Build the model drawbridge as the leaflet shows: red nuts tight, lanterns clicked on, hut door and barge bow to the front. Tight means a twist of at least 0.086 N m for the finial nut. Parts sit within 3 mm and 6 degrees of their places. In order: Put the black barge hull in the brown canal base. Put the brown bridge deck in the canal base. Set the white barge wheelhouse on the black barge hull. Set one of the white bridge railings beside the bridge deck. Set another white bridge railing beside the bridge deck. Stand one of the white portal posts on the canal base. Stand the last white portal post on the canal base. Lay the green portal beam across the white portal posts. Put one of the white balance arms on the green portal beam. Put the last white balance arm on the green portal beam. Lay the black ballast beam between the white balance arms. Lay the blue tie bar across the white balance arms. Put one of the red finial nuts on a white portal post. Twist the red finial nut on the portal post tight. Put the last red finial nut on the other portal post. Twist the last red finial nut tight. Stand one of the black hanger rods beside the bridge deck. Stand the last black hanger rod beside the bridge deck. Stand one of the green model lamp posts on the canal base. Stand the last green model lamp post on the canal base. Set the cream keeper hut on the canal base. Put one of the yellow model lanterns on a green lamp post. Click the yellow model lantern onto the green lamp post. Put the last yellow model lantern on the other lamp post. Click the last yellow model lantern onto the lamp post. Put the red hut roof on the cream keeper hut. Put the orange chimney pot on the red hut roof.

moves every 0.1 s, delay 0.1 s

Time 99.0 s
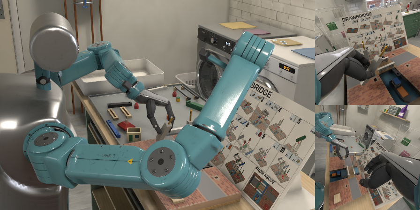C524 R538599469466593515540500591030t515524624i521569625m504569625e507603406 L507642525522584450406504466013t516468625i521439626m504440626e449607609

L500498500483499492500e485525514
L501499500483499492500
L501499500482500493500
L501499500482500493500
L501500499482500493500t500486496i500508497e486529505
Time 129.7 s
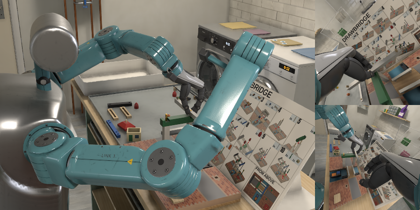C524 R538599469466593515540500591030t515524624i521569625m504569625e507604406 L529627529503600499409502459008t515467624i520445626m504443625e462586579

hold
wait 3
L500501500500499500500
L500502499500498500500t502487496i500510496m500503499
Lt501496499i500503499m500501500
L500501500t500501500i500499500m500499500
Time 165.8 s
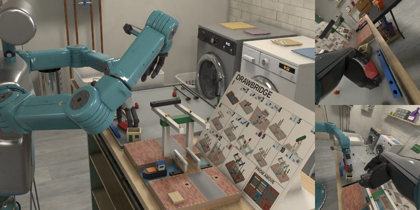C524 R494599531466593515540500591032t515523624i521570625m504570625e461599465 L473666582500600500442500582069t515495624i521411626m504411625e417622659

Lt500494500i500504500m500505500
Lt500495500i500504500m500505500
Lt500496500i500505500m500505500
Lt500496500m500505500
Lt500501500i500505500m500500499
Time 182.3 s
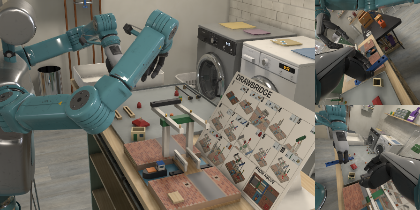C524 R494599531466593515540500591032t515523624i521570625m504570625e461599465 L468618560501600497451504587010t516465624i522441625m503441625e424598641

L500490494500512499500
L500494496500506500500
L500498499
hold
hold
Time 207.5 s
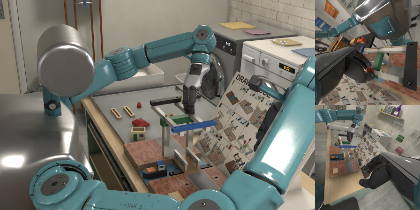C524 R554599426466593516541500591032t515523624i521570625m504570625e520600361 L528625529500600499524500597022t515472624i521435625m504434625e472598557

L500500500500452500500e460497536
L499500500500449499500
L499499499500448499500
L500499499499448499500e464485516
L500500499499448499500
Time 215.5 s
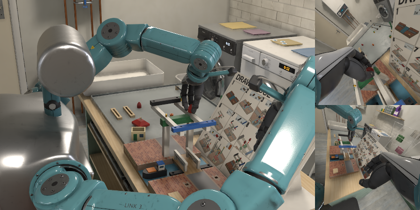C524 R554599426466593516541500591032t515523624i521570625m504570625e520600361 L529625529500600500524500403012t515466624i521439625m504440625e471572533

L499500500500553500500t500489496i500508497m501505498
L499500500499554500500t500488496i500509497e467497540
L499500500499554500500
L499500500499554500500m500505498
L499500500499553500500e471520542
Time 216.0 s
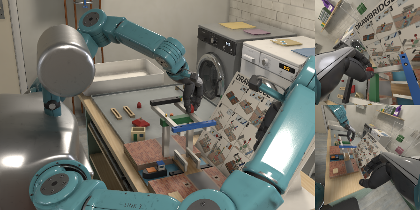C524 R554599427466593516541500591032t515523624i521570625m504570625e520600361 L528625528499600500431500428011t515466624i522440625m504440625e455568553

L499500500499553500500
L500500501499553500500
L500500502499552500500
L500500501499551500500e500538521
L500500501499551500500e511540514
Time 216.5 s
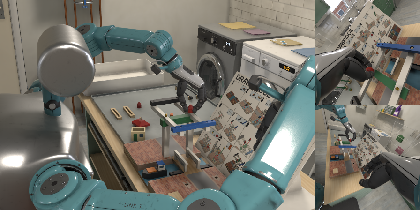C524 R554599427466593516541500591032t515523624i521570625m504570625e520600361 L528625528500600501402500518011t515466624i522440625m504441625e444583572

L501501502500552500500
L501501502500553500500
L500500501500554501500
L500501501500555501500
L501501500500553500500e542502469
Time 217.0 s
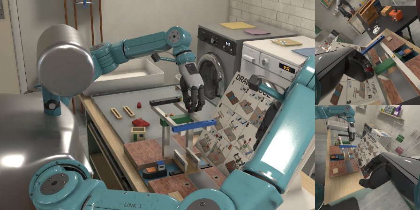C524 R554599427466593515541500591032t515523624i521570625m504570625e520600361 L528625529500600500461500592011t515466624i522440625m504441625e455599573

L501501499500550500500t500489496i499507498
L500500499501535501500t500495499i499503499m500502499
L500499499501515501500t500501500i500499500m500499500
Lt500501500
Lt500501500i500499500m500498500
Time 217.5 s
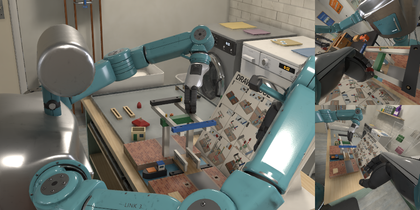C524 R554599427466593515541500591032t515523624i521570625m504570625e520599361 L528625529500600499522501598014t515468624i522439625m504440625e471599559

L500500500t500502500i500498500m500498500
Lt500502500i500498500m500498500
hold
L500500500501489500500t500501500i500499500m500497500e489496510
L500500500501473500500t500501500i500499500
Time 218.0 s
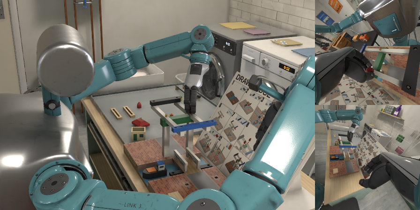C524 R554599427466593515541500591032t515523624i521570625m504570625e520599361 L528625529500600500519500598019t515470624i522436625m504437625e471599558

L499499501500459500500t500502500i500498500
L499499500499451500500e458495532
L499500500499447499500i499499500
L499500499500445499500
L499500499499446499500
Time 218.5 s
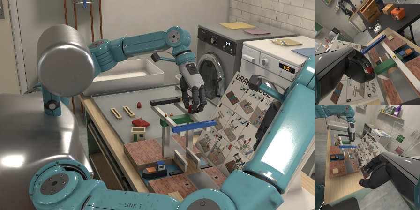C524 R554599427466593516541500591032t515523624i521570625m504570625e520600361 L528625529499600501440499580023t515472624i521434625m504435625e454596573

L500499499499448499500e477477502
L500499499499449499500
L500500498500448499500
L501500499500448500500e508470479
L501499499500447500500
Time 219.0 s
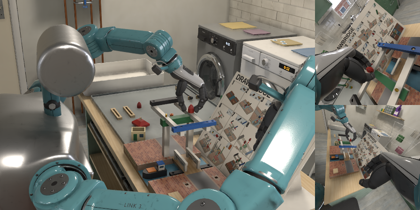C524 R554599427466593515541500591032t515523624i521570625m504570625e520600361 L528625528500600501400500495023t515472624i521434625m504435625e445584573

L501499499500446500500e522472466
L501500500500445499500
L501500500500445500500e530482458
L501500500500445500500
L501500499501446501500
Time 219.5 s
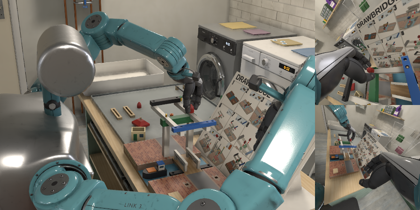C524 R554599427466593515541500591032t515523624i521570625m504570625e520600361 L528624529500600499451500413023t515472624i521434625m504435625e456571554

L500501499501446501500e531504460
L500501499500447500500t500496500i500503500m500505500
L500501500500449500500e526513468
L500501500500462501500i500504500m500505500e519510474
L501500499500483500500t500497500i500504500m500505500
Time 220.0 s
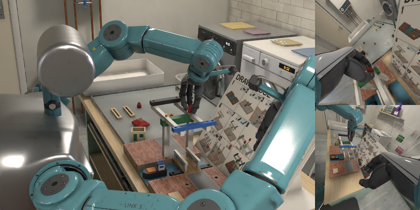C524 R554599427466593515541500591032t515523624i521570625m504570625e520600361 L529625529500600500545500411016t515469624i521437625m504439625e472574534

L500500500500496500500t500502500m500505500
Lt500501500i500499500m500501500
L500501500500509500500t501494498i500502499m500501499
L500501499500524500500t501487496i500505498m501502498
L499500499500538500500t501491498i500504499m501502499e479484518
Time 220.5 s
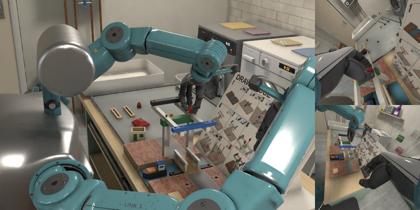C524 R554599427466593515541500591032t515523624i521570625m504570625e520599361 L529625529500600500544500410014t516469624i521439625m504441625e474574531

L499500500500548500500t500492499i500505499
L500500500500552500500t500491498i500506498m500504498
L499500500500553500500t500489497i499507498e468495538
L499500500499554500500t500488496i499508497m500505498
L499500500499554500500t500487496e467509543
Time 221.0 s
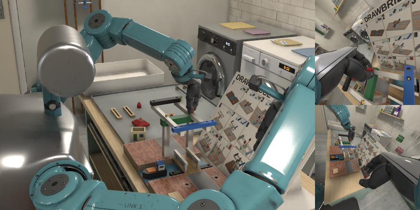C524 R554599427466593516541500591032t515523624i521570625m504570625e520600361 L528625528500600501454500411012t516467624i521440625m504441625e460568547

L499500500499554500500
L499500500500554500500
L500500501500553500500e478528535
L500500502499552501500
L500500501499551501500
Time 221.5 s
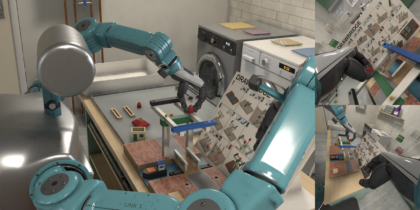C524 R554599427466593516541500591032t515523624i521570625m504570625e520600361 L528625528500600501400500492012t515467624i521440625m504441625e445578568

L500500502499551500500e505536516
L500501502499551500500
L501501502499552501500
L501500501500554501500
L501500500500555500500e537512481
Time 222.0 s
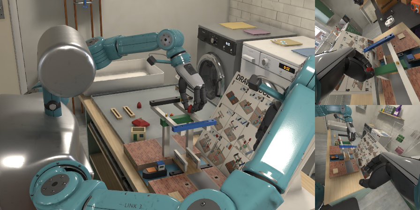C524 R554599427466593515541500591032t515523624i521570625m504570625e520600361 L528625529500600501437499577012t516467624i521440625m504441625e450595575

L500500500500554500500
L500501500500551501500
L500501499500542501500t500492498i500505499m500503499e537495465
L500500499501523501500t500499500i500501500m500501500
L500499500t500501500i500499500m500499500
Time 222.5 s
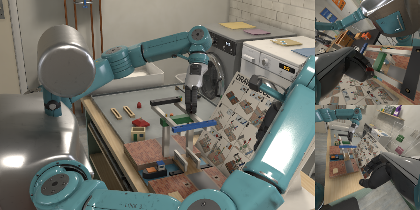C524 R554599427466593515541500591032t515523624i521570625m504570625e520600361 L528625529500600499519501598012t515467624i521439625m504441625e469598561

Lt500501500i500499500m500498500
Lt500502500i500498500m500498500
Lt500502500i500498500m500497500
Lt500502500i500498500
Lm500496500
Lt500501500i500499500
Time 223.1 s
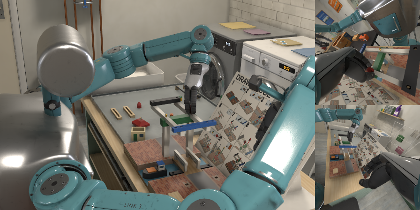C524 R554599427466593515541500591032t515523624i521570625m504570625e520600361 L528625529500600500521500598019t515470624i521436625m504437626e471597558

Lt500501500i500499500
Li500499500
Lt500501500
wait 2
L499500500500485500500
L499500500500468500500
L499499501500456500500
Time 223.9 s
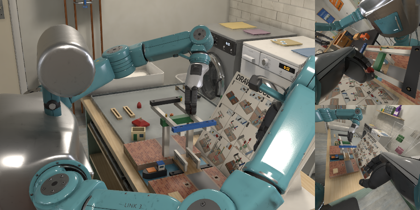C524 R554599426466593516541500591032t515523624i521570625m504570625e520600361 L528625529500600501513499599023t515472624i521435625m504434626e469597561

L499499500499449499500e458493531
L499500499499446499500
L499500499499445499500e462481515
L500499499499446499500
L500499499499448499500
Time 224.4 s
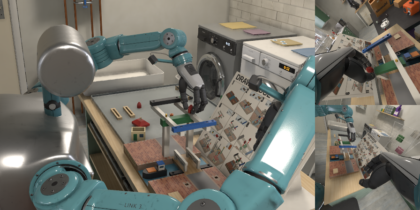C524 R554599427466593516541500591032t515523624i521570625m504570625e520600361 L528625529499600501428499569023t515472624i521435625m504434626e449593574

L500500499500449499500
L500500499500449500500e499469483
L501499499500447500500
L501499499500446499500
L501500499500446499500e523472462
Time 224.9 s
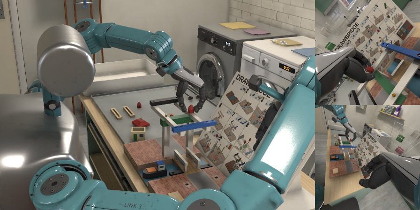C524 R554599427466593515541500591032t515523624i521570625m504570625e520600361 L528625529499600500402499479023t515472624i521435625m504434626e445577568

L501500500500445500500
L501499500500445500500
L501500500501446500500e532492456
L500501500501446501500
L500500499500446501500t500499500i500501500m500502499
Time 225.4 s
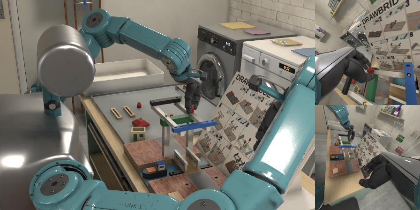C524 R554599427466593515541500591032t515523624i521570625m504570625e520600361 L529625529501600500466500406023t515472624i521435625m504434626e460568546

L501501499500448500500t500496500i500504500m500506499e531514466
L501501500500451500500m500505500
L500500499500468500500t500496500i500505500m500504500
L500501499500488500500t500496500i500505500m500504500
Lt500501500i500501500m501500500
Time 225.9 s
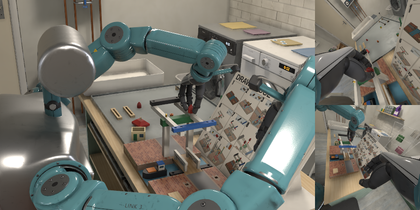C524 R554599427466593515541500591032t515523624i521570625m504570625e520600361 L529625529500600500551500414015t515469624i521438625m504439625e474574531

L500501500500501501500t500495498i500502499m500501499
L500501500500513501500t501488496i500505497m500503498
L500501500500529500500t502484495i499509497m500505498
L499500500500542499500t501486496e476482522
L499500500500550500500
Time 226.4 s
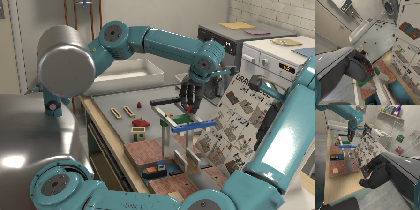C524 R554599427466593516541500591032t515523624i521570625m504570625e520600361 L529625529500600500534500406012t516467624i521440625m504440625e471572533

L499500499500553500500e469489534
L499500500499553500500
L499500500499554500500e467504542
L499500500499554500500
L499500500499554500500
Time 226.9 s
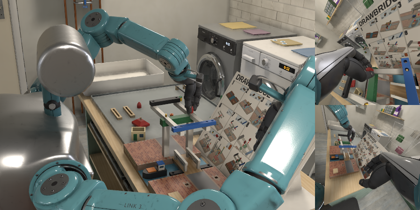C524 R554599427466593516541500591032t515523624i521570625m504570625e520600361 L528625528500600500440500420012t516466624i521440625m504440625e455568552

L499500501499553500500e475526539
L500500502499552500500
L500500501499552500500
L500500502499551500500
L501500502499551500500e510540515
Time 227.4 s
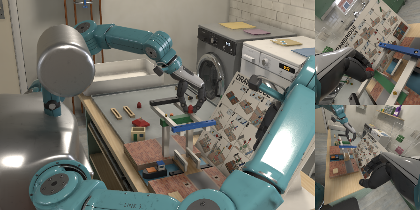C524 R554599427466593516541500591032t515523624i521570625m504570625e520600361 L528625528500600501400500507012t516466624i521440625m504440625e444582572

L501500502499552501500
L500501502500553501500
L500501501500554500500
L501501501499554500500
L501501501500553501500e544503469
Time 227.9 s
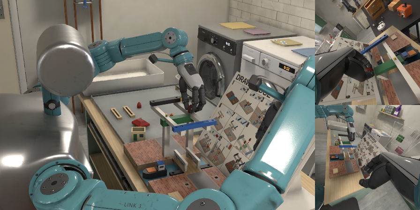C524 R554599427466593515541500591032t515523624i521570625m504570625e520599361 L528625529500600501450500587012t516466624i521440625m504440625e454598573

L501501500500551501500t500488496
L500500499500537501500t500494498i500504498m500502499
L500499499501517501500t500501500i500499500m500499500
hold
L500500500501500500500t500501500i500498500m500498500
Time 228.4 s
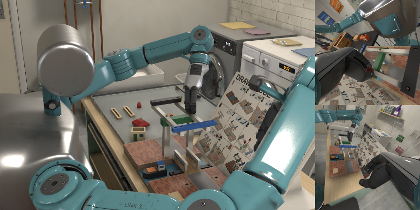C524 R554599426466593515541500591032t515523624i521570625m504570625e520599361 L528625529500600499522501598013t516467624i521439625m504439625e471600559

L500500500t500502500i500498500m500498500
Lt500503500i500497500m500497500
hold
L500500500500490500500i500498500m500498500e492496509
L500500500500474500500
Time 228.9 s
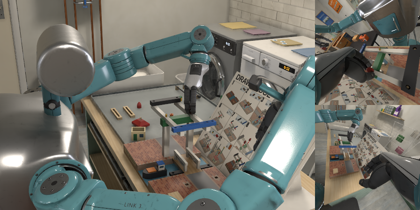C524 R554599427466593515541500591032t515523624i521570625m504570625e520599361 L528625529500600500522500598020t516471624i521436625m504436625e471599558

L499500501500461500500t500501500m500499500
L499500500500452500500e459497532
L499499499500447500500
L499499499499445499500
L500499499499446499500e467481511
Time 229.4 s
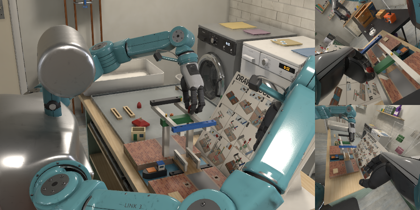C524 R554599427466593516541500591032t515523624i521570625m504570625e520600361 L528625529499600501451498587022t516472624i521435625m504434625e455597572

L500500499499447499500
L500500499500448499500
L500500499500449499500
L501499499500448499500e506469480
L501500499500447500500
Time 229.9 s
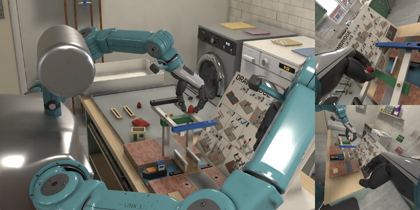C524 R554599427466593515541500591032t515523624i521570625m504570625e520600361 L528625529499600501400499507022t516472624i521435625m504434625e445585573

L501499499500446500500
L501500500500445500500e527476461
L501500500500445500500
L501500499501446500500
L501500499501446500500e532495457
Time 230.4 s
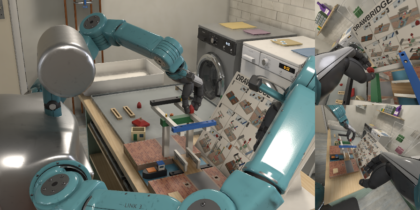C524 R554599427466593515541500591032t515523624i521570625m504570625e520600361 L528625529500600499441499419022t516472624i521435625m504434625e456572555

L500500499500445501500
L500500499500447501500t500496500i500505500m500505500
L500501500500449500500e528513468
L500501500501460500500i500505500m500505500e519508471
L500500499501480500500t500502500m500505500
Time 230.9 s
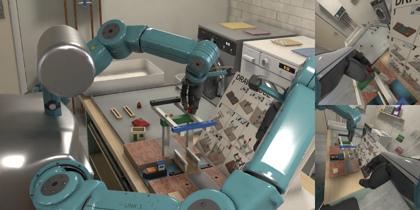C524 R554599427466593515541500591032t515523624i521570625m504570625e520600361 L529625529500600500537500407017t516469624i521438625m504438625e472574535

Li501500500m500505500
L500501501i500499500m500505500
L500501500500508500500t500494499i500504499m500500499
L500501499500522500500t501488498i499507498m501500499
L500500500499535500500t500489498
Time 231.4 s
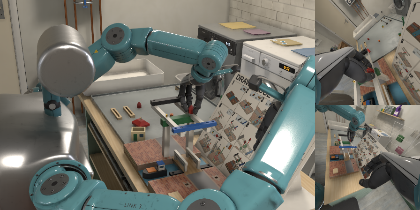C524 R554599427466593515541500591032t515523624i521570625m504570625e520600361 L529625529500600500549500413015t515471624i521439625m504443626e474574531

L499500500499544500500i500506498m500502499e475484524
L499500500500549500500t500490497i500508497m500503498
L499500499500551500500t501488496i500509497m500504498
L500500500500551500500t501487496i499509497e470500538
L499500500500550500500t501486496i499510497
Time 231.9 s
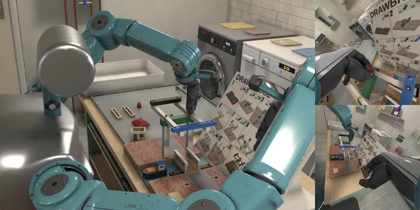C524 R554599426466593516541500591032t515523624i521570625m504570625e520600361 L528625528500600500470500405012t516468624i522441625m504442625e461568546

L499500500499550500500
L499500500499551500500e473521540
L499500501499551500500
L499500501499551501500e481527530
L500500502500551501500
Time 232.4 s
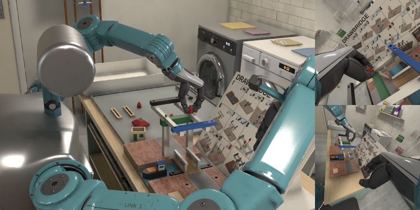C524 R554599427466593516541500591032t515523624i521570625m504570625e520600361 L528625528500600500405500470012t516468624i522440626m504442625e447577567

L501500502499550500500
L500501501499550500500
L500501501499551501500e516525504
L501500501500551501500
L501501501500552500500
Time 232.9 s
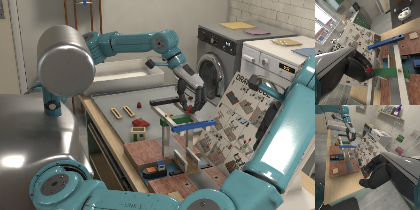C524 R554599427466593515541500591032t515523624i521570625m504570625e520600361 L528625529500600501420499561012t516468624i522440626m504442625e447592575

L501501501500552500500e537512481
L501500501500551501500
L501500500500550501500
L500501499500549500500e542499459
L499500499501539500500t500493498i499506498m500502499
